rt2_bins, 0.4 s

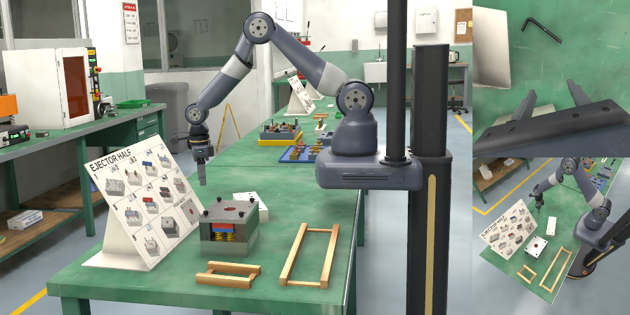R 559 54 92, -1 0 -100, 38 -93 0, 64. Base. Camera 5 1712 531, 25 -95 -21, -97 -24 -5

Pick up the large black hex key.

0 173 138 123 129 128 186 107 128 128 128
